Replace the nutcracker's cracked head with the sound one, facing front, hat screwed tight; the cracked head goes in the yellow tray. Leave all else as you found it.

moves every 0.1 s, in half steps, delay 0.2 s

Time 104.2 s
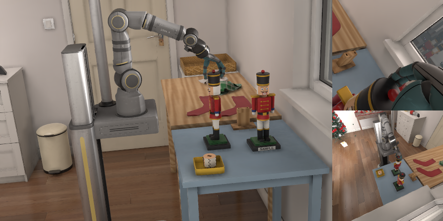C519 R541622717498600500588502548061t513502604i518576606m503576605e446550705

R503498501503368496500
R502498499502364499500e631536559
R501500497503364501500
R502502499501364502500
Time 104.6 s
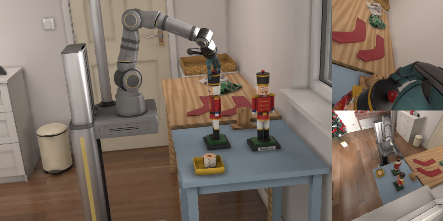C519 R542621717500600499540501592062t513502604i518576606m503576605e459551711

R499502498501364502500
R499502498501370502500
R499500498501406502500
R500500500501450502500
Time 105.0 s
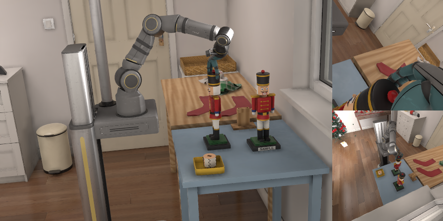C519 R542621717500600499451501587062t513502604i518576606m503576605e484563718

hold
R499498498
hold
Rt500504500i500499500m500498500
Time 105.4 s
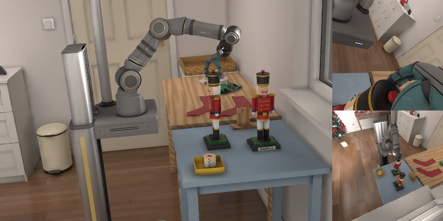C519 R542621717500600500433500574062t513502604i518576606m503576605e487565718

Rt500507500i500496500m500495500
hold
Rt500506500i500496500m500495500
Rt500501500i500496500m501500500
Ri500496500
Rt500508500m500497500
Rt501517499i500492500m500494499
R502500499500506500500t501524497i499487499m500491499
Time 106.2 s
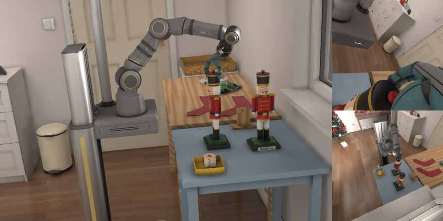C519 R542621717500600500433500574051t513508604i518572605m504572605e487565718

R500500500500540500500i499486499
R500500500499584498500t501523496i499485498m500491498e453466498
R500498500499618498500
R500498500502632499500
R502498499502636499500m500491499
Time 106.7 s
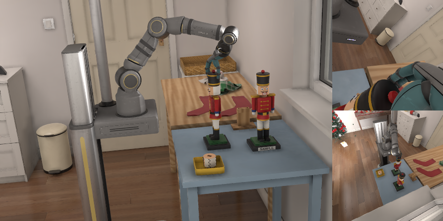C519 R542621717500600499450500587049t513510605i518571606m504572605e484563717

R502498499502636499500
R502498499500636500500
R504500498500634500500
R504500498500626500500
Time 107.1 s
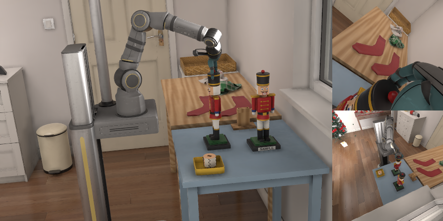C519 R542621717500600500528500596049t513510605i518571605m504572605e466553714

R503500496499614498500
R504500495499606498500
R505498497499602498500
R505500497499602498500
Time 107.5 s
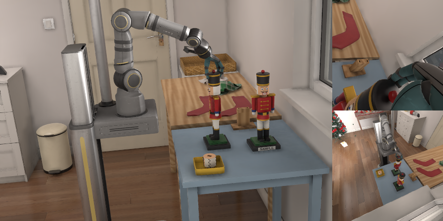C519 R541621718499600500587501549049t513510605i518572605m504572605e447550704

R504500495500604500500
R504500495500608500500
R504500495500614500500
R503500494499622498500
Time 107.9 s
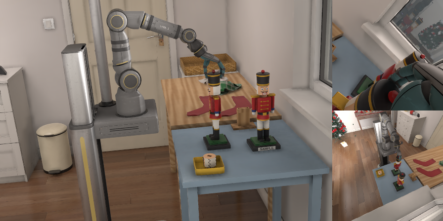C519 R542621718499600500600501490049t514510605i518572605m504572605e442550707

R503498494499630498500
R503500494499636498500
R502500495499636498500
R502500495498636501500
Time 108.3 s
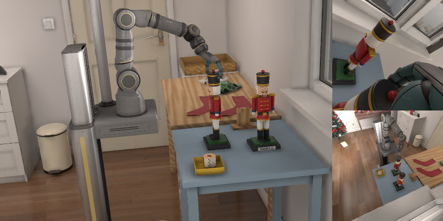C519 R542621718499600501569501427049t514510605i518571605m504572605e451550712

R499500494500636500500t499523496i500487499
R499500494500636500500
R497500495500622500500
R498500496499582503500
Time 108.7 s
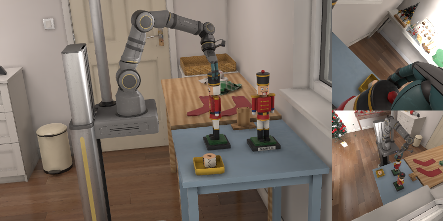C519 R543621718500600500494500400049t514509605i518570605m504571605e471555716

hold
hold
hold
R498500496502498499500t501522497i499489499m500493499
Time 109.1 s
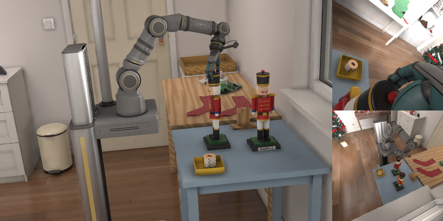C519 R543621717500600500442500419049t512509604i519570605m504571605e482561718

R498500496502494499500t500510500i499495500m500497500
R498500496500480500500t500499500i500501500m500501500
R499500498500462500500
R499500498502428499500t500499500i500502500m500502500
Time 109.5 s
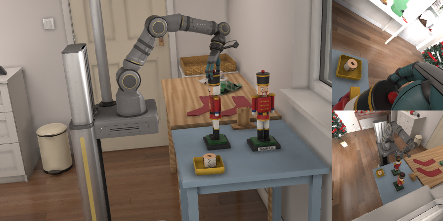C519 R543621717500600500443500418050t513507605i518570605m504571606e481561718

R500500500502398499500t499499500i500503500m500503500
R498500501500378500500t499497500i500504500m500505500
R498498501500370500500t499496500i500504500
R500498500500370500500m500502500
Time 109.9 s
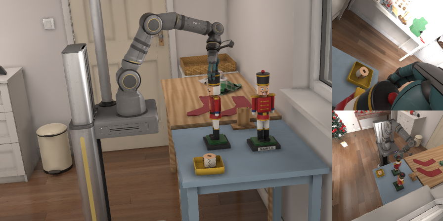C519 R543622717500600500484500401056t513504605i518573605m504573606e470555717

R500498500500370500500t500499500
R500498500500370500500
R500498500500372500500i499500500
R499498498500378500500
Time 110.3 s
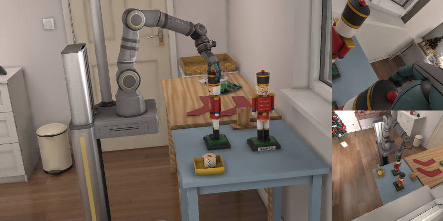C519 R542622717500600500551500414062t512501605i518576605m504576605e456551713

R501498497500384500500t500501500
R502498499502392499500
R504498498501398497500
R503498496499400498500
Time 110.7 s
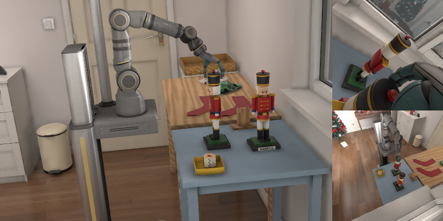C519 R542622717499600500596501471062t512502605i518576605m504576605e443550709

R501500497500398500500
R501500497500394500500
R502498499502388499500
R502496499501380497500
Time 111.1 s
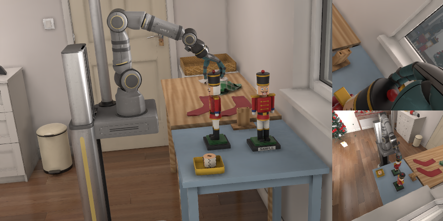C519 R542622717499600500595501532061t512502605i517576605m504576605e444550705

R503498501501372497500
R503498501502370499500e629532563
R502500499502368499500
R501502497501368502500
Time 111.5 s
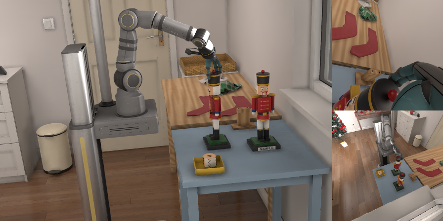C519 R542621717500600499552501585061t512502605i517576605m504576605e458551710

R499502498501368502500
R499502498501370502500
R499500498501394502500
R499500498501436502500
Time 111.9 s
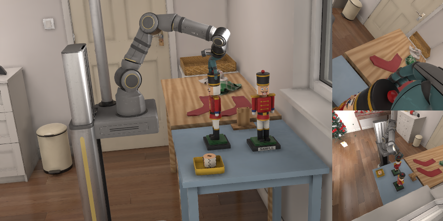C519 R542621717500600500465501594061t512502605i517576605m504576605e483562718

hold
hold
hold
hold
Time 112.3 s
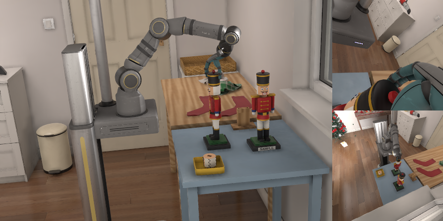C519 R542621717500600500433500574061t512502605i517576605m504576605e487565718

Rt500505500i500495500m500495500
hold
Rm500495500
Rt500504500i500495500m500495500
Rt500499500i501500500m500500499
Rt500508500i500495500m500498499
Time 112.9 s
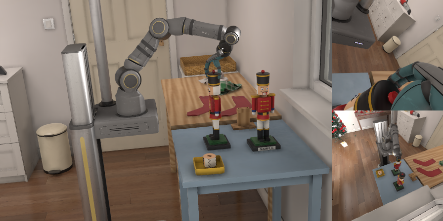C519 R542621717500600500433500574052t513506605i518571605m504572606e487565718

Rt501517498i500490499m500495499
Rt501523497i499486499m500492499
R502498499500524500500e491494505
R500498500500568500500t501522496i499484498m500490499
R500498500499608498500
R500498500499630498500
R502498499500634500500
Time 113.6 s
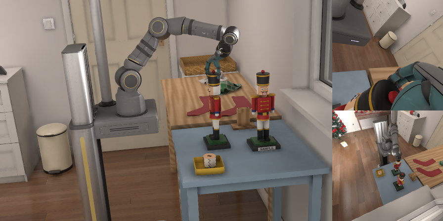C519 R542621717500600500444500583049t513509604i518571605m503572605e485564719

R502498499502634499500
R504498498500634500500
R503498496500636500500
R503498496500630500500
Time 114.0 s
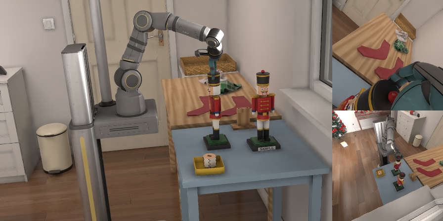C519 R542622717500600500520500598049t513509604i518571605m503571605e469554715

R503498496499620498500
R503498496499610498500
R505498497499602498500
R505498497499598498500
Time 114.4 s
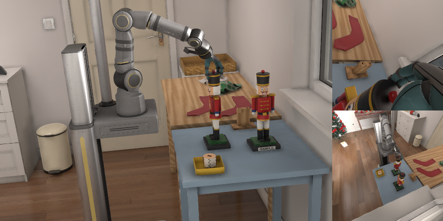C519 R542622718499600501584501555049t513509604i518571605m503571605e448550704

R503498496498598501500
R503498496498604501500
R504498495500610500500
R503498494499618498500
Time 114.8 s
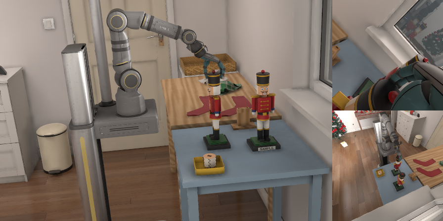C519 R542622718500600501600500498049t514509604i518571605m503571605e442550706

R503498494499626498500t499522496
R502498495500634500500
R502498495500636500500
R500498496500636500500
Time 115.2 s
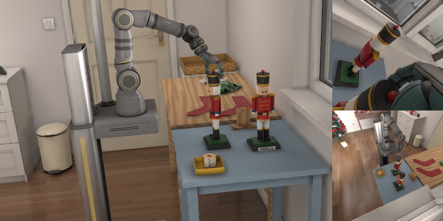C519 R542622718500600500576500435049t514509604i518570605m503571605e449550711

R500498496498636501500
R498498496498636501500
R497498495500634500500
R496498497500602500500
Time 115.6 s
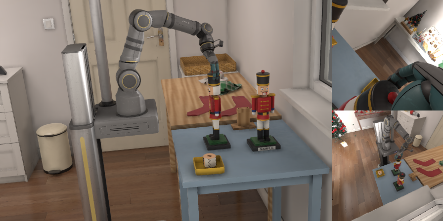C519 R543622717500600500504500400049t513508604i518570605m503570605e468554716

R496498497500558500500
hold
hold
hold
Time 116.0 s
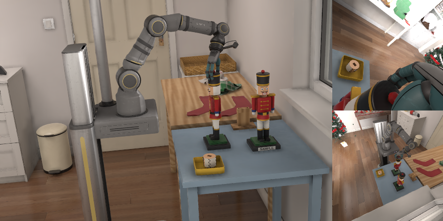C519 R543622717500600500442500418049t512508604i518569605m503570605e481561718

R499498498501496502500t500516498i500491499m501495499
R499498498500492500500t500504500i500498500m500499500
R499500498500480500500t500499500i500501500m500501500
R499500498500462500500t500499500i500502500m500501500
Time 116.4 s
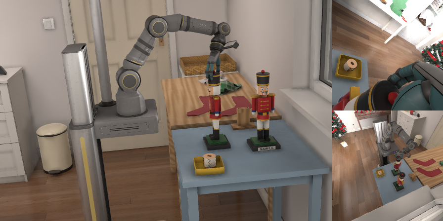C519 R543622717500600500441500419050t512508604i518570605m504570605e482561718

R500500500502428499500t500499500i500502500m500502500
R500498500502398499500t499498500i500503500m500503500
R498498501500378500500t499495500i500505500m500506500
R498498501500370500500t500496500i500504500m500504500
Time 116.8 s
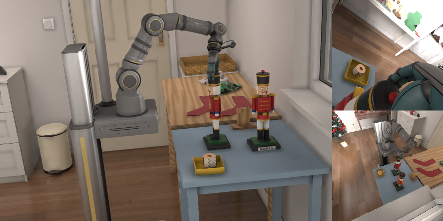C519 R543622717500600500474501403055t513505604i518572605m503573605e475557718

R500498500500370500500t500498500m500502500
R500498500500370500500
R499498498500370500500t500501500
R499498498500372500500
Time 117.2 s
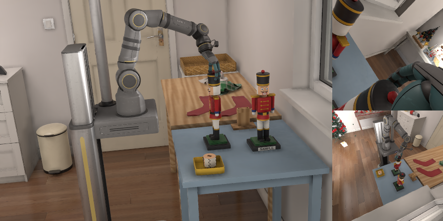C519 R542622717500600500542500409062t512501604i518576605m503576605e461552714

R499498498500378500500
R502498499500384500500
R502498499501392497500
R504498498501398497500
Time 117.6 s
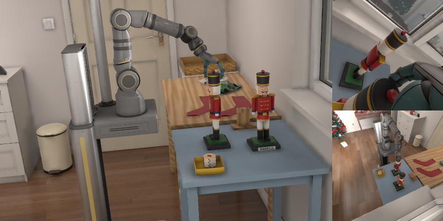C519 R542622717499600500593501463062t512502604i518576605m503576605e445550710

R503498496499400498500
R502500499500398500500
R502500499500394500500
R502498499502388499500
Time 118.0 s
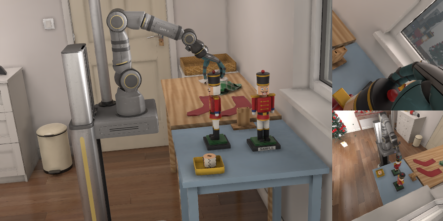C519 R542622717500600500597500524062t512502604i518576605m503576605e443550705

R504496498502380499500
R504496498501372497500e618520568
R504498498501370497500
R501500502502368499500
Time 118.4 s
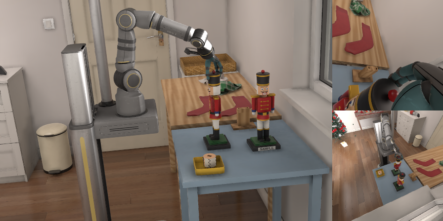C519 R542621717499600500552501585061t512502604i518576605m503576605e459551711

R499502498501368502500
R499502498501368502500
R499502498501370502500
R499500498501394502500
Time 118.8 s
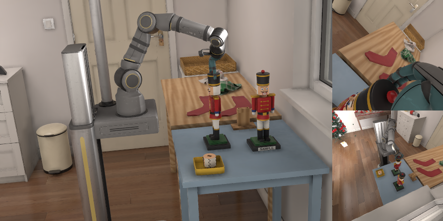C519 R542621717501600499475501597061t512502604i518576605m503576605e479560718

R499500498501436502500
hold
hold
hold
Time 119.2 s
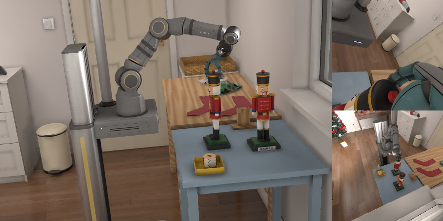C519 R542621717500600500434500575061t512502604i518576605m503576605e487565719

hold
Rt500506500i500495500m500495500
hold
Rt500506500i500495500m500495500
Rt500505500i500499500m500495500
Ri500498500m500499499
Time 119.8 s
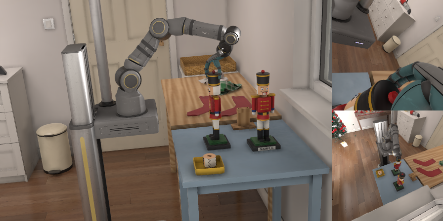C519 R542622717500600500433500574055t512506604i518573605m503573606e487565719

Rt501512499i500492499m500496499
Rt501520498i499486499m500494499
Rt501522497i499485499m500492499
R502498499500524500500t501523497i499484499m500490499
R500498500500568500500t501523496
R500498500500608500500
R500498500500630500500
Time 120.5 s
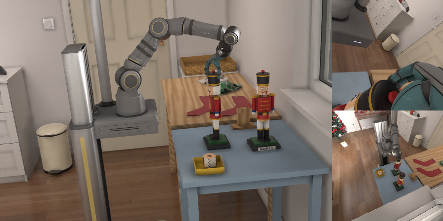C519 R542622717500600500439500579049t513509604i518571605m503571605e487565719

R503498501500634500500
R503498501499634498500
R504498498499634498500
R503500496500636500500
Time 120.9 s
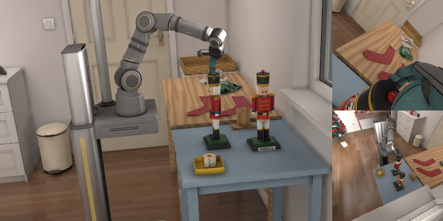C519 R542622717500600500510500599049t513509605i518571606m503571605e474556716

R503500496500630500500
R503500496499620498500
R504498495499610498500
R504498495499602498500
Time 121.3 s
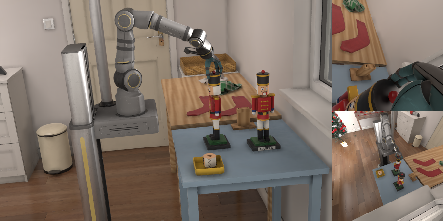C519 R542622718499600500584501555049t513510604i518571606m503572605e448550705

R505498497499598498500
R504500498497598499500
R504500495498604501500
R503500494500610500500t499522496i499483498
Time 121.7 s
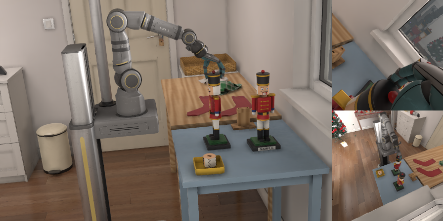C519 R542622718500600500600500498049t514510604i518571606m503572606e442550707

R503498494500620500500
R503498494499628498500
R503500494499634498500
R502500495499636498500
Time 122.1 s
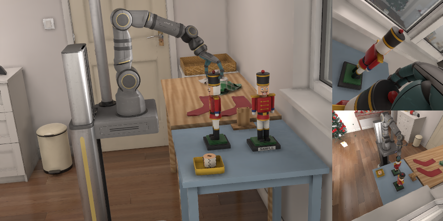C519 R542622718499600501582501442049t514509604i518571606m503571606e446550710

R500500496500636500500
R500500496500636500500
R499500494501636502500t499524496i500486498m501492498
R497500495501634502500
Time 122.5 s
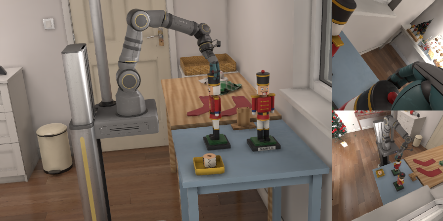C519 R543622717501600500514500401049t513508604i518570606m503570606e463553715

R498498496499602503500
R498498496498558501500
R497498499500520500500
hold
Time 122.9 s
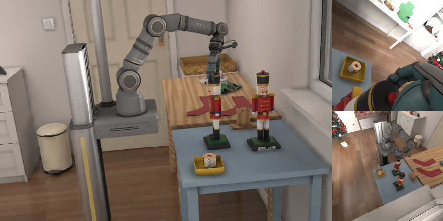C519 R543622717500600499443500418049t511508604i519569605m504571605e482561718

Rt503524496
Rt503522497i498488499m500493499
Rt501510500i499494500m500497500
R499500498500496500500t499500500i501500500m500501500
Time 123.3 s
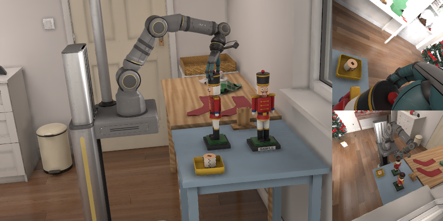C519 R543622717500600500441500419049t511508604i519569605m504571605e482561718

R499500498500484500500t499499500i501501500m500501500
R499500498500468500500t499499500i500502500m500502500
R499500498500438500500t499499500i500502500m500502500
R499500498500408500500t499497500i500504500m500504500
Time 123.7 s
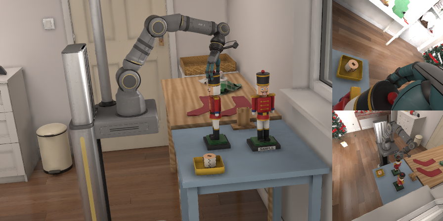C519 R543622717500600500445500417053t512506604i519571606m504572605e482561718

R500498500500384500500t500495500i499504500m500504500
R500498500500372500500t501496500
R500498500500370500500t501499500m499501500
R500498500500370500500t501501500
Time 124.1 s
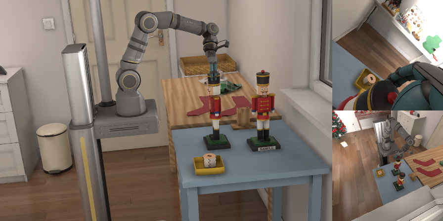C519 R543622717500600500497500400061t511502605i519575606m504576605e472556717

R500498500501370502500
R500498500500370500500
R500498500500378500500
R500498500502388499500
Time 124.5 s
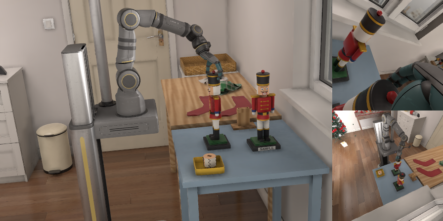C519 R542622717499600500576501435061t512502604i518576606m503576605e449550711

R502498499500396500500
R502498499499400498500
R503498496499402498500
R501500497500400500500
